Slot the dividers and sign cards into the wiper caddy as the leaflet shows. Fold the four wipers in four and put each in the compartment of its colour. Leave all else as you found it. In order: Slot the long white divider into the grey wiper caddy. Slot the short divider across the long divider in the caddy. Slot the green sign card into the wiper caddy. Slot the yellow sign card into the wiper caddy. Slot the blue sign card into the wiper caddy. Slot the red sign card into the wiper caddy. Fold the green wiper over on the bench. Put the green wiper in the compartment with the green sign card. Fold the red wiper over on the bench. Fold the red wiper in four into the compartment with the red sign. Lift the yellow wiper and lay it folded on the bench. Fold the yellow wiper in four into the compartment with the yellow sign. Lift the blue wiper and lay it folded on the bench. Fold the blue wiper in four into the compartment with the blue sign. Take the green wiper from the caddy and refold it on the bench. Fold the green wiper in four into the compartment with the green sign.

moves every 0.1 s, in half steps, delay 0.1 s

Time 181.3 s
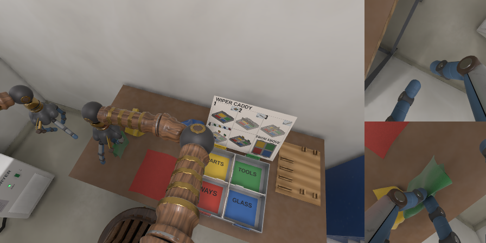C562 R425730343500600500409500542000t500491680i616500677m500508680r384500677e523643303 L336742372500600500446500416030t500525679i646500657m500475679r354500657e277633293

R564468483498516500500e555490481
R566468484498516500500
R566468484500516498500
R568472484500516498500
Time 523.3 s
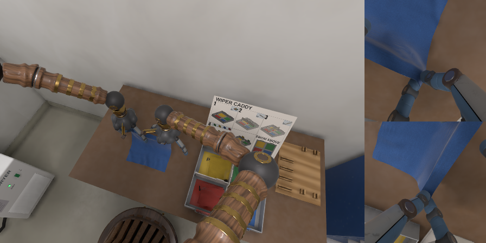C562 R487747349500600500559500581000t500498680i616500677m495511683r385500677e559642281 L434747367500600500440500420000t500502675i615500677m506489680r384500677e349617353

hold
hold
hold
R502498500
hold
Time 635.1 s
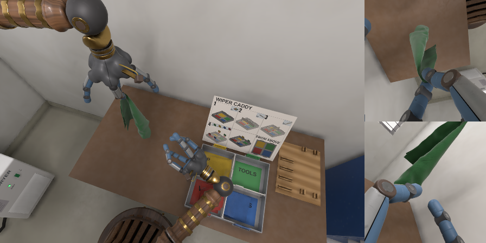C562 R491699327425483564565497576022t500479679i646500658m500520679r354500658e464708212 L455639348500600500525500403000t500506679i616500677m488498680r384500677e351577353

R472504502503524503500 L505496511500468500500e508494500
R472504502503524503500 L505496511500470500500e506496501
R472502502505522503500 L504496509502470500500e504492499
R474504502505522503500 L504496509502470500500
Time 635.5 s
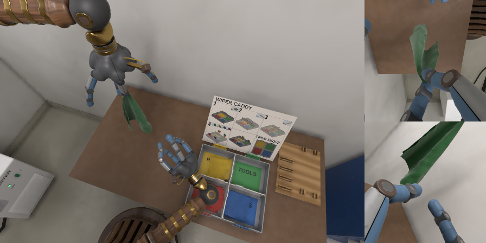C562 R486700328438479576578497563022t500479679i646500658m500520679r354500658e445702211 L456639351500600499548500412000t500505679i616500677m488498680r384500677e352575353

R473504500505522505500 L506496509500470500500
R473504500505522505500e419458515 L506498509500468500500
R474504502503524503500e417452524 L505498511502468500500
R472504504503524503500e419448529 L505496511502470500500
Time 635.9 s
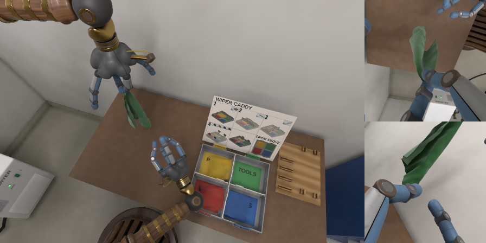C562 R480701329453474585588497548022t500479679i646500658m500520679r354500658e427693212 L457638354500600499568500427000t500505679i616500677m487499679r384500677e353573353

R472504502505522505500e424446536 L504496509502470500500
R474504502505520505500e437450527 L506496509500468500500
R478502503503520503500e450456514 L506496509500470500500
R484502502502516501500e463466509 L508496506502474500500
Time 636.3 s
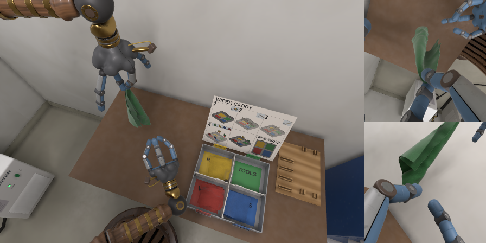C562 R475702330467471590594499534022t500479679i646500658m500520679r354500658e415684217 L457638357500600499583500444000t500504679i616500677m486499679r384500677e354572353

R487502499502512501500 L507498504502478500500t500471478m514543465
R491500498500508502500 L504498501500486500500t500487489m515523480
R496500499500504502500 L502498500500492500500t500488491m515521482
L501498498500496500500
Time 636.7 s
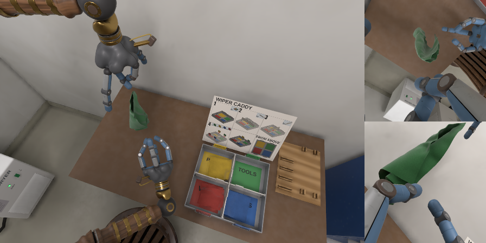C562 R472703331477469592597500524022t500479679i646500658m500520679r354500658e408678218 L458638359500600500591500459000t500489668i616500677m485518667r384500677e354571353

L501498498t500489491m515522480
R501498496 Lt500518511i505500498m515480513r495500498
Li515500492m515477511r484500492
Li521500488r479500488
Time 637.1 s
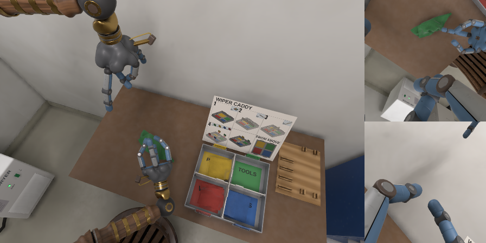C562 R472703331477469592597500524022t500479679i646500658m500520679r354500658e408677218 L458638359500600499592500460000t500490670i618500676m485514670r382500676e354571353

Li520500487r481500487
R503500497 L505498495i514500490r487500490
R505500497 L507498494i509500493m513485509r491500493
Li505500495r494500495
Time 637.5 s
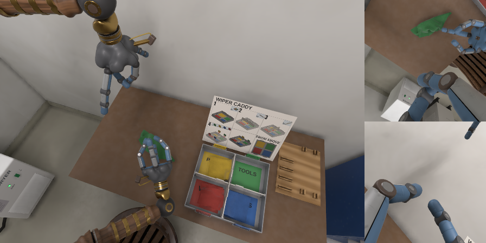C562 R472703331477469592597500524022t500479679i646500658m500520679r354500658e408678218 L459637359500600499592500460000t500495673i640500663m486509669r361500663e355571353

Lt500510505m512486508r498500498
Lt500510506i502500498r499500499
Lt500510506m511486509
Lt500509505i504500497m510487508r502500502
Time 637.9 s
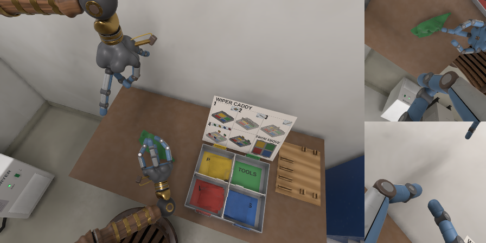C562 R472703331477469592597500524022t500479679i646500658m500520679r354500658e408678218 L459637359500600499592500460000t500496673i640500662m486509668r356500659e355571353

Lt500510505i502500498m510487508r504500503
Lr504500503
Lt500510506i499500500m509488508r504500503
Li495500504m509489507r504500504
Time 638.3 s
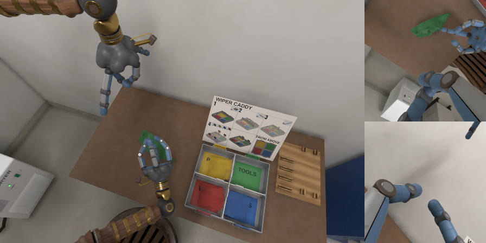C562 R472703331477469592597500524022t500479679i646500658m500520679r354500658e408678218 L459637359500600499592500460000t500497673i642500661m486507668r359500661e355571353

R503498495t500495500m500506500 L499500496t500511506i496500503m502487507r503500502
R505500495498498499500t500489500m500512500e499496515 L497502497501504498500t500518506i501500500m502480508r499500499
R508502490493496496500t500489500e501498514 L493506496500508492500t500524506i506500495m502472508r494500494
R513504487488494494500m500508500e508508498 L485512497501514487500t500521503i506500494m502475505r492500493
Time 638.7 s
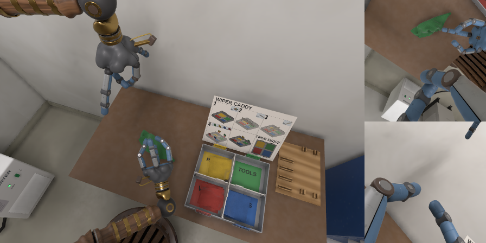C562 R473703331476471593597499525036t500472679i646500658m500527679r354500658e408677220 L459638359502600500591498458000t500510679i641500662m486494674r361500663e352572353

R518506481484492492500e516518488 L479518499502518483500t500512501m506484503r494500495
R521508477479488489500e517518494 L474520496500522482500i503500497m507493502r497500498
R523508476477488489500e519518502 L474520496500524482500t500500499i503500497m508498501
R525510476477488489500e525522494 L475522498501524479500i503500497m505500501
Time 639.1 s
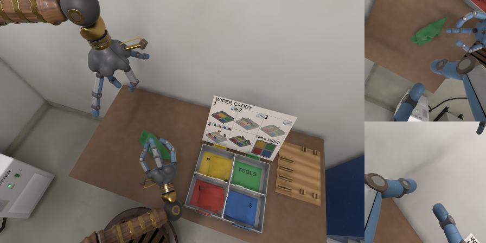C562 R476705327469484594595496531046t500467679i646500658m500533679r354500658e410680218 L454642359513599500584489446032t500526680i641500662m492475678r354500657e342579352

R525510476477486489500e532528486 L475522500501524479500t500499499i503500497m504501500
R523510476477486489500e534530486 L475520498501524479500i503500497m502501500
R524510478477488489500 L475522498501524479500i503500498m502501500
R524508478477488489500 L475524498501524479500i504500497
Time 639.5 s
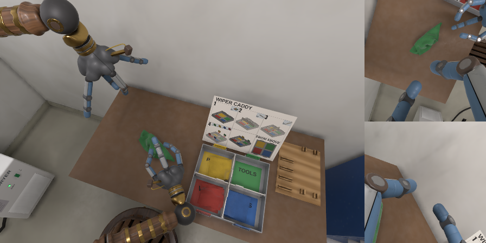C562 R481709322458506591591495542046t500467679i646500657m500533679r354500658e418687215 L448647359530595497567476430030t500525679i638500664m498475678r354500657e323595346

R521510477476486487500 L475524498501524479500t500499500i505500496
R523510476478486487500 L475526498502524481500i505500495e452562470
R524508478479488489500 L477528497502524481500i504500496e453560468
R524510478477488489500 L477528497499524480500m501501501
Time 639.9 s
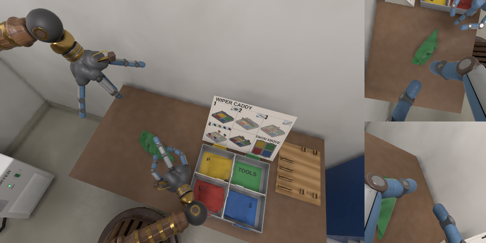C562 R486712317452526583586494551046t500467679i646500657m500533679r354500658e428693212 L443653359543590491548469418029t500524679i643500660m499476678r354500658e312609339

R522510478477486489500e563536481 L475530498499524480500
R522510480477486489500 L475532498501522479500m501501500
R520508481477488489500 L478532495503518477500
R519508483477488489500 L480530494504512474500
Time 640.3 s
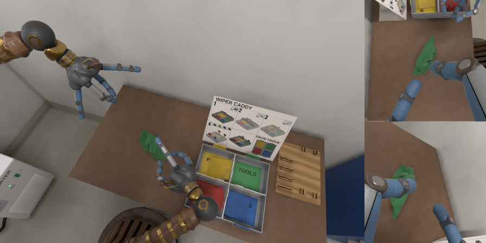C562 R490715313447545572580497560046t500467679i646500657m500533679r354500658e440700209 L437660359555581483527463411028t500524679i646500658m500476679r354500658e304626329

R517508486478486487500 L481530496506506472500
R516508488482486484500 L483530496507504470500
R514508491483488481500 L484532493507506470500
R514508491485486479500 L484534493505506470500
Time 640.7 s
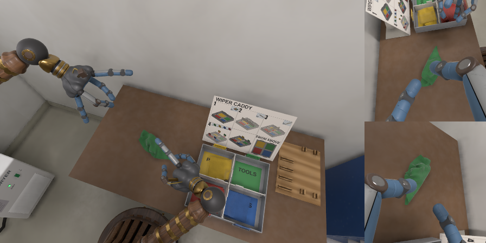C562 R493717310447559560574499567046t500467679i646500657m500533679r354500658e450704209 L434666359570570483515463408028t500524679i646500658m500477679r354500658e299642318

R514506491485486479500 L484538493505506470500e497584427
R513506493485488479500 L484538493505506470500
R513508493485488479500 L485538495505504470500
R511508493487486478500 L486538493507506470500
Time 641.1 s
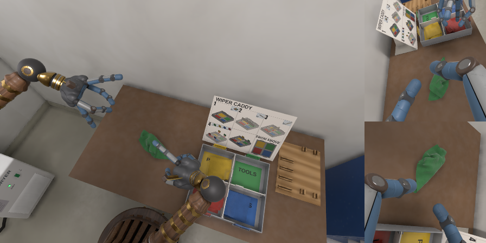C562 R497720308454576545566495575046t500467679i646500657m500533679r354500658e463708209 L430674358585550482500467406028t500524679i646500657m500477679r354500658e299666296

R509506494488488482500 L488534494507506476500
R507504494491494490500e540508495 L493522496503502485500
R505502497494496493500e538506489 L495512497502502491500
R505500497497496495500e535504492 L497510495503502493500
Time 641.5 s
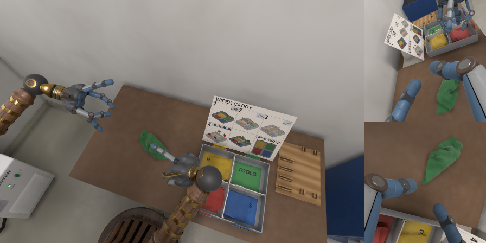C562 R498722307460584536559494580046t500467679i646500657m500533679r354500658e471709208 L428680358592535482492471405028t500524679i646500657m500477679r354500658e303676287

R505502497497496495500e533504492 L497510495500502492500
R503504495497496495500e533504492 L497510497500502492500
R503500497496496493500e536504494 L497510497503502493500
R503500497497496495500 L499508496503502493500
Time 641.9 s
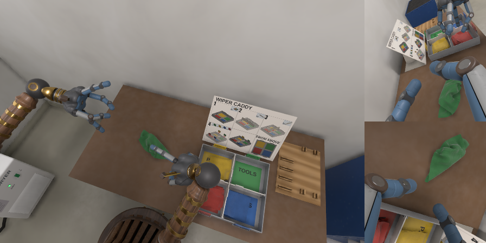C562 R499722307463587532557494582046t500467679i646500657m500533679r354500658e478710205 L426683357594530481489473404028t500524679i646500657m500477679r354500658e306680283

R503502495497498497500e524500496 L499506496501502494500
R505502495497498497500e525500494 L497504497501500496500
Re524500496 L499504496501500498500
R503500497498498499500 L499504496501502496500
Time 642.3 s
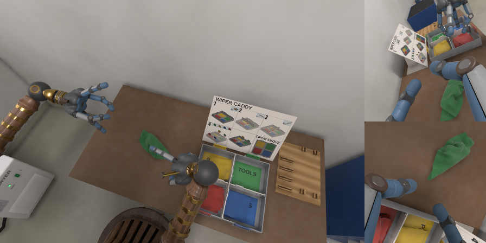C562 R500723307465589529554494584046t500467679i646500657m500533679r354500658e482710204 L426684357595526481487475404028t500524679i646500657m500477679r354500658e308682281

R503500497497498497500e519502502 L499504496501502496500
R502498500e522500499 L500504498501500496500
R500498500499498496500e520500499 L499504496
R501502496497498497500e518500498 L499504496501502498500
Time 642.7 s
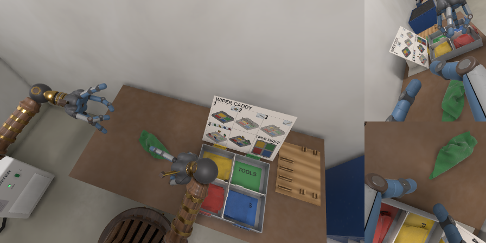C562 R500723307467590528553494584046t500467679i646500657m500533679r354500658e486710204 L425685357595523480486476404028t500524679i646500657m500477679r354500658e309684280

R503502493498498499500e518500498 L499504496501502496500
R503502495498498499500e518500498 L499504496501500496500
R503502497499498496500e516500500 L499504496501500496500
R503500497499498496500e517500502 L499504496501502496500
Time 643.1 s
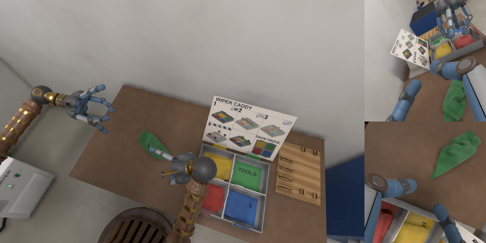C562 R500724306468591525552494585046t500467679i646500657m500533679r354500658e490710203 L425687357596520480485477404028t500524679i646500657m500477679r354500658e311686278

R504498499e519500504 L499504496501502496500
R502498500498498499500e519498504 L500504498501500496500
R501502496497498497500e518498500 L500504498501500496500
R501504494497498497500e522498497 L499506496501502496500
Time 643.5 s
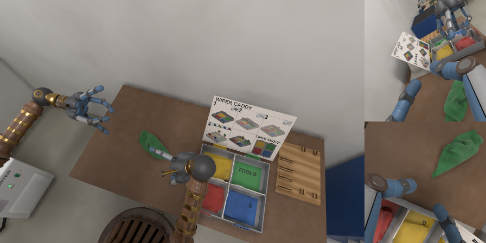C562 R501724306470593523551495586046t500467679i646500657m500533679r354500658e495710203 L424688357596516479483478404028t500524679i646500657m500477679r354500658e312687277

R503502493497498497500e524500498 L499506496501502496500
R503498497499498496500e523498501 L499504496503500493500
R504498501499498496500e524498505 L499504496503500493500
R504500499499498496500e523496503 L499506496501502496500
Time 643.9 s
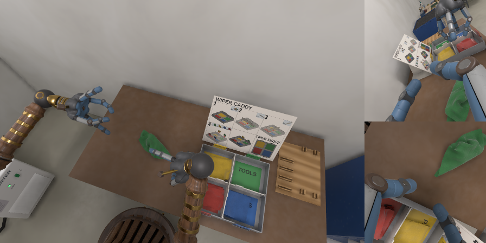C562 R501724306473594521549495587046t500467679i646500657m500533679r354500658e500709203 L424689357597512479481480404028t500524679i646500657m500477679r354500658e314689276

R501502496497496497500e524496498 L497506497501502496500
R501502494497498497500e525496500 L497506497501502496500
R501502496499498496500e525498500 L499506496501502496500
R505500497499498496500e525496502 L499506496501500494500
